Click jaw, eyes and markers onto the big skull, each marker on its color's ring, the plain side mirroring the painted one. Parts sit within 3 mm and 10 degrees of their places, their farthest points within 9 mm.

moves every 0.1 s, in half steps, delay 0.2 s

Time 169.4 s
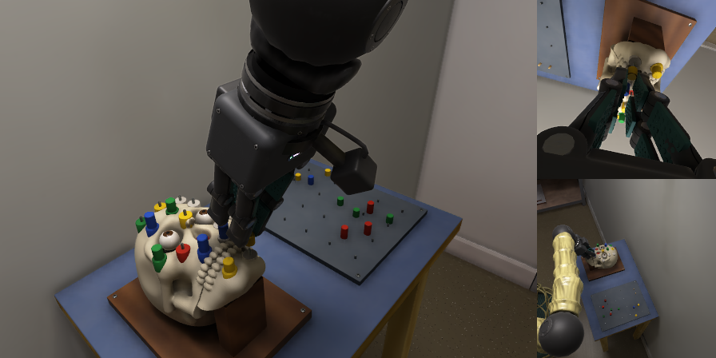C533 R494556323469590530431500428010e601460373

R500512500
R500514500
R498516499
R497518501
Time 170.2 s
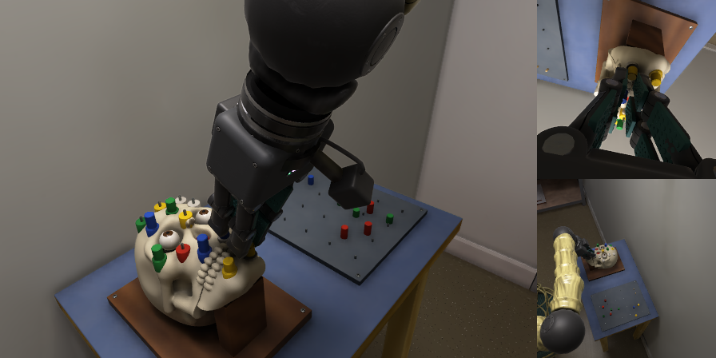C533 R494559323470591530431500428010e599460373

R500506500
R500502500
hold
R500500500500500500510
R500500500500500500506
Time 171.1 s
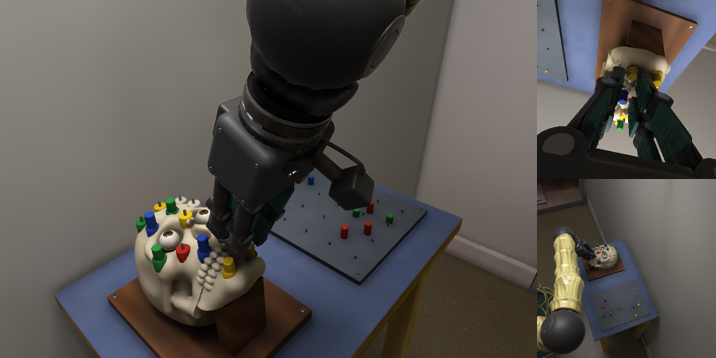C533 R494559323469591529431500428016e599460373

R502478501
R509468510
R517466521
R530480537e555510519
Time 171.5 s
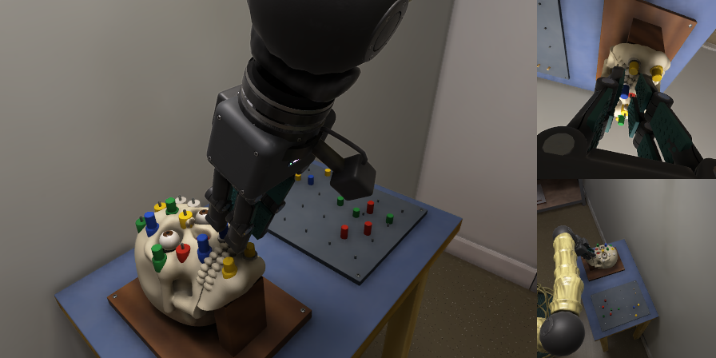C533 R494556324469590529431500428016e600460373

R541502552500500500507e565522530
R548524564e572532535
R553540569e573540538
R555552569e571546537
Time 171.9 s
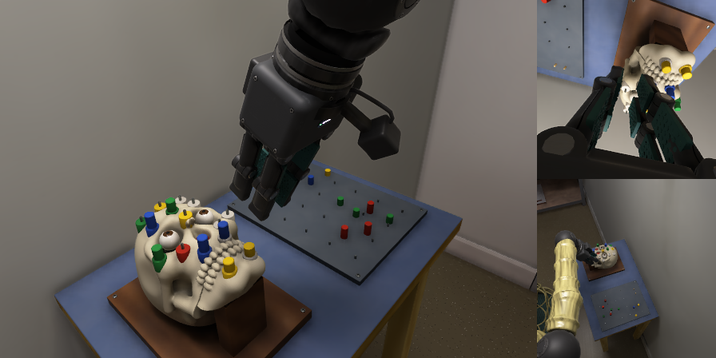C533 R501554333469590529431500428023e612462377

R551556568e566548535
R549560563e562550533
R550564561e562552529
R548566560e561552526
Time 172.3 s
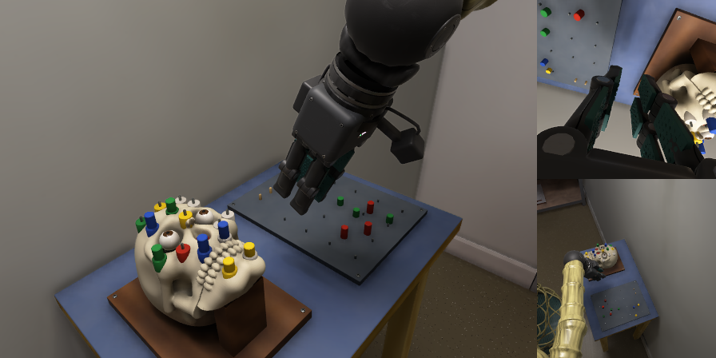C533 R513565348469590529431500428023e628472385

R545566557e555552524
R540560550e546548520
R531552539e537540516
R520536524
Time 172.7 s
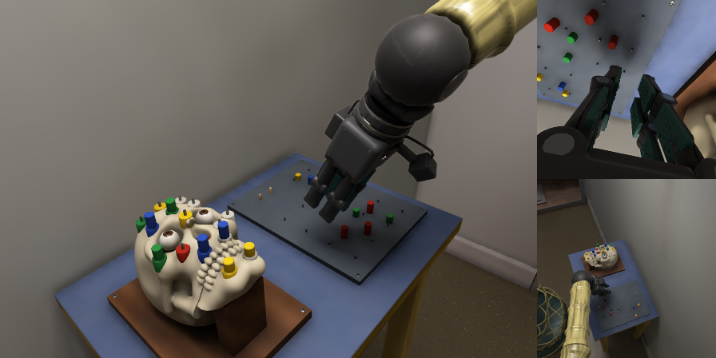C533 R523580361469591529431499428023e641484391

R510524511
R503510503
R499502502
hold
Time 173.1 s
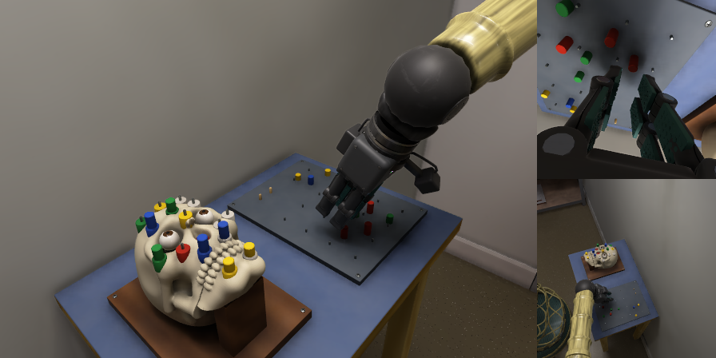C533 R527587366469591529431500428023e647490394

hold
R498508499
R498516499
R498518499
R499514497
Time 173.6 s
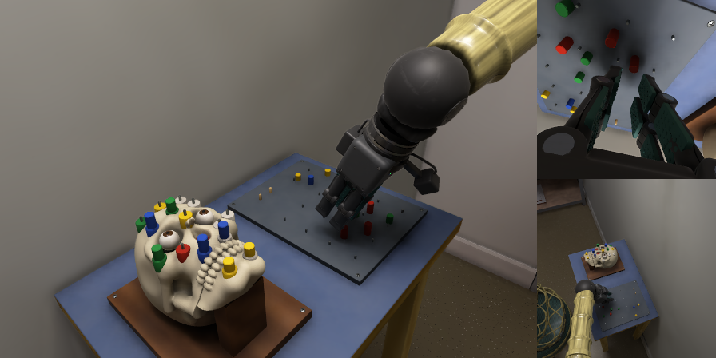C533 R527588366469590529431500428023e646491394

hold
R500502500
R500500500500500500477
hold
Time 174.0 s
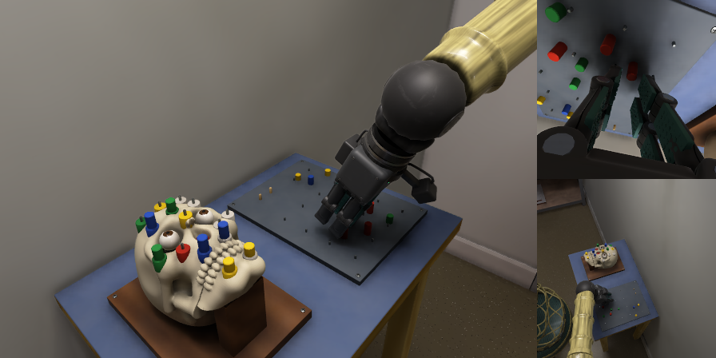C533 R527591366469590529431500428023e645492395

hold
hold
hold
R498490499
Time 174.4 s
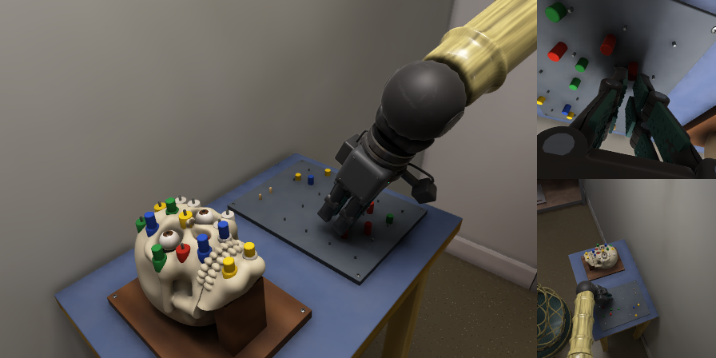C533 R527591366469590529431500428010e645492395

R496474498
R487454490e498478490
R474438480e484466487
R457428468e463452480
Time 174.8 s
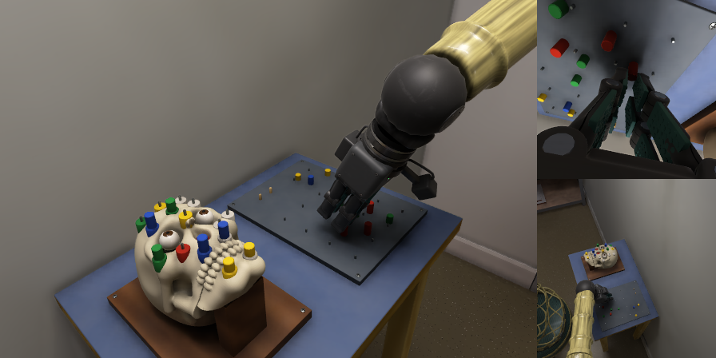C533 R527589366469590529431500428010e646490394

R444424458e447446477
R435426453e434444476
R432430451e430448474
R430436450e427452473
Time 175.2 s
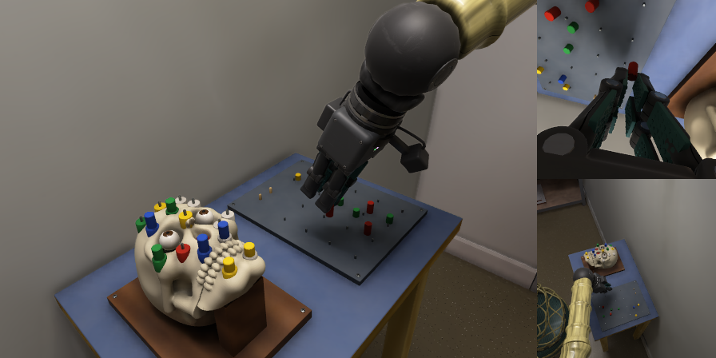C533 R518573360469590530431500428010e638481390

R429440448e426456470
R424444443e420458468
R422450443e418464467
R422462443e417470466
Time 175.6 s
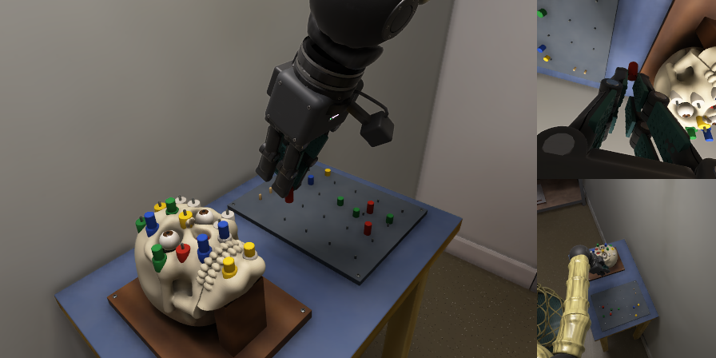C533 R503559349470591530431500428010e622470384

R425476446e418478469
R438496456e428488475
R457516468e444498484
R477526482
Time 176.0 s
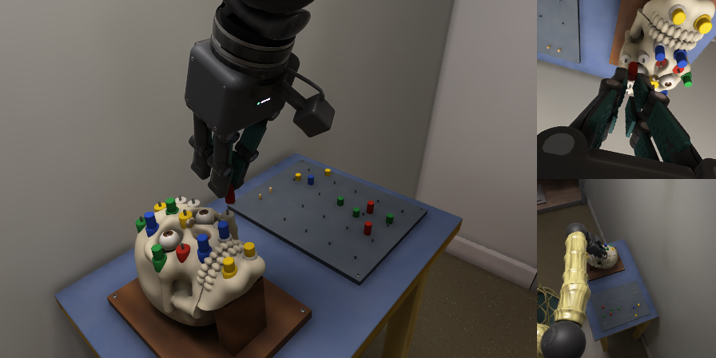C533 R486550336470591530431500428010e603463376

R492524492
R498514499
R500504500
hold
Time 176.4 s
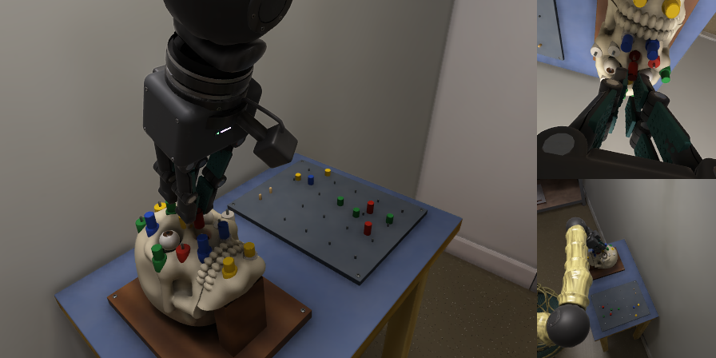C533 R480555331469590530431500428010e594463374

hold
R500504500
R500508500
R500512500
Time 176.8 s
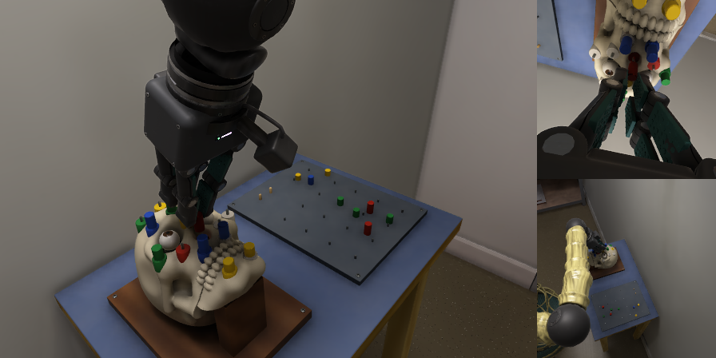C533 R480555331469590529431500428010e594463374

R500512500
R500512500
R500516500e494510508
R500518500
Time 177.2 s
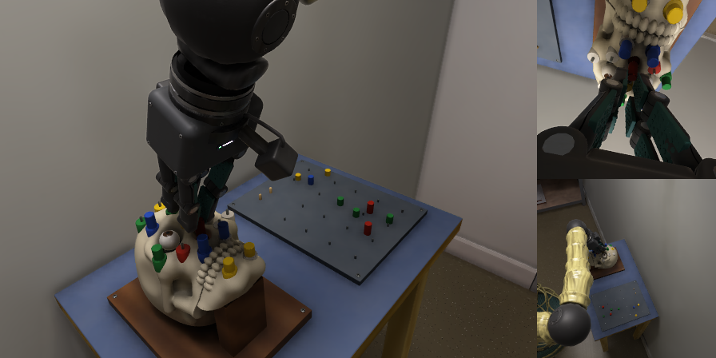C533 R480557331469590529431500428010e593463374

R497520501
hold
hold
hold
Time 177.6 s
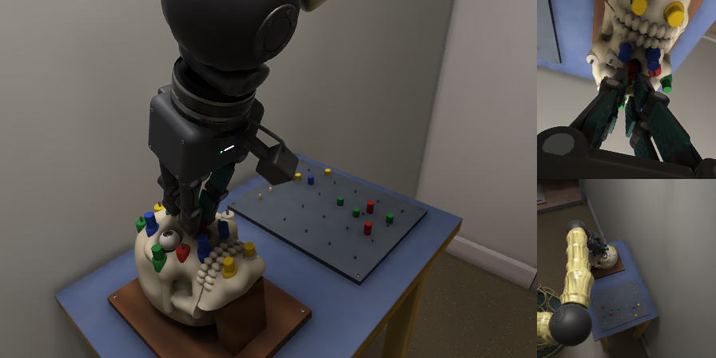C533 R480559331469590529431500428010e592464375

R500506500
R500502500
R500500500
R500500500500500500510
R500500500500500500507
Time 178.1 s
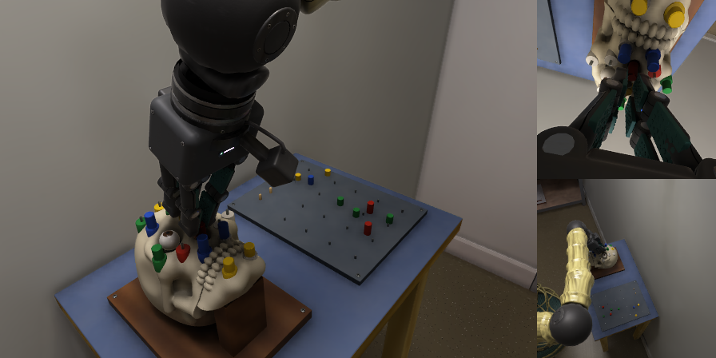C533 R480559331469590529431500428010e592464374

hold
hold
R499498497
R501490498500498500500
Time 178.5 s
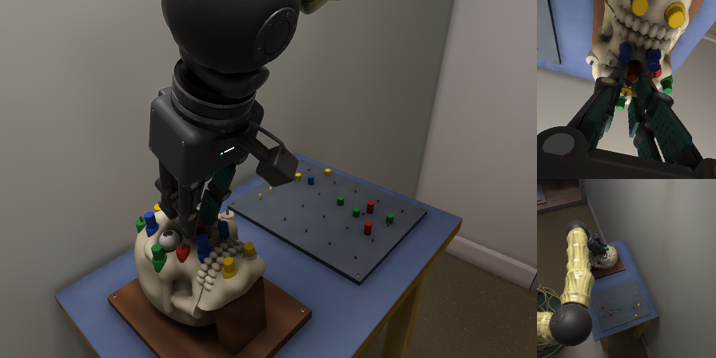C533 R480559331469590529431500428017e592464375

R502476501500496500500
R510460507500494500500e531496505
R520452513500490500500e549500512
R537462525500486500500e567506520
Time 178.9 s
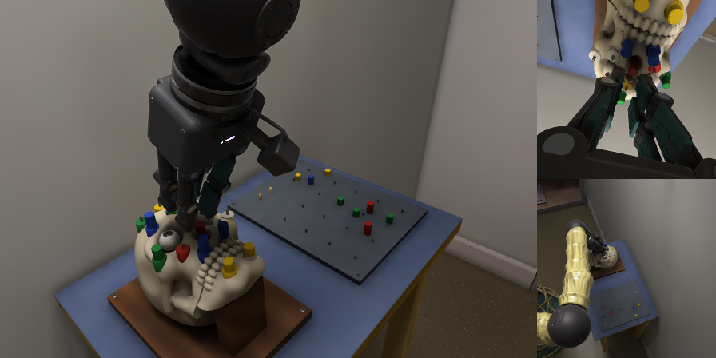C533 R480555331469590529432500426017e594463374

R553478534500484500506e583516529
R569506543500482500500e593532538
R576528550500484500500e599544543
R578542551500484500500e600552541
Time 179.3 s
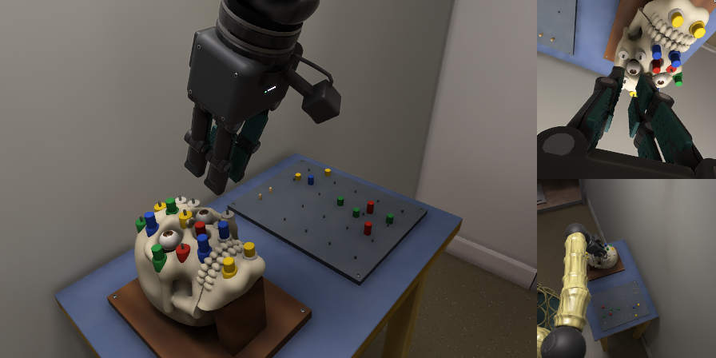C533 R490548337465590525441500419022e608465379

R577548548501484498500e597556537
R576556546501484498500e595560532
R574560545500484500500e596562526
R572562546500484500500e595566521
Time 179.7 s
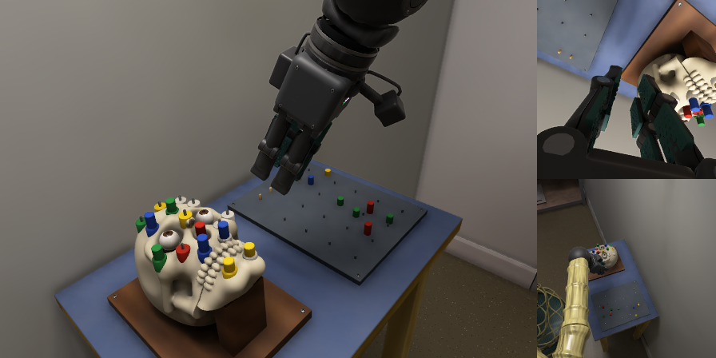C533 R507558349462590521452500412023e630476388

R569564543501484498500e591568517
R567566542501484498500e588570512
R565566541500484500500e589572506
R557562533500484500500e578564501
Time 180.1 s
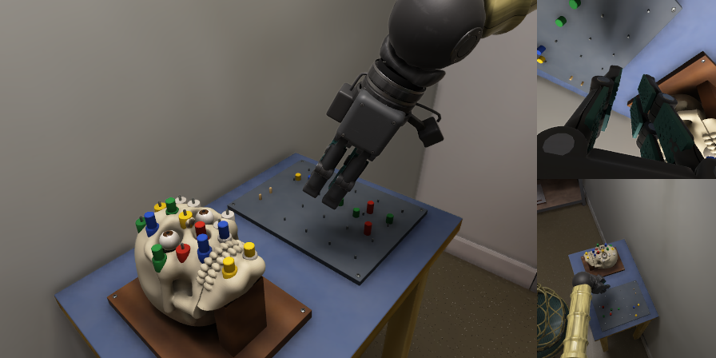C533 R523572358460590516463500407023e651491393

R545554526499486497500e561554500
R530538517501490498500e540536498
R516526509501492498500
R506510502
